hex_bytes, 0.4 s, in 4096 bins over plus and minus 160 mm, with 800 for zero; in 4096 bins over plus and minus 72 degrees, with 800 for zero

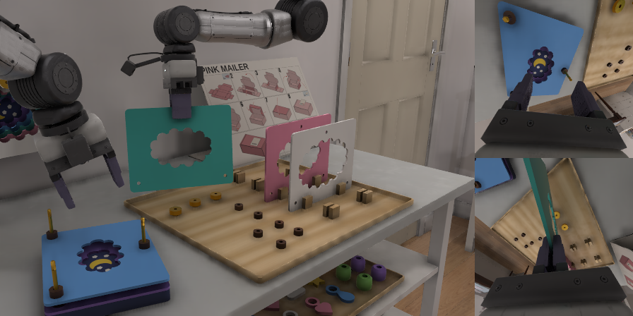R -116 195 951, 4 99 -15, -31 15 94, 4. L -223 256 679, 25 96 14, 86 -28 43, 68. Base. Camera 400, 0 29 96, 100 0 0

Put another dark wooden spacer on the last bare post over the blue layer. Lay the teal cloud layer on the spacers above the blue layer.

79773282E9238AAA74FFFA3C9A880F73D8137D147A800800800
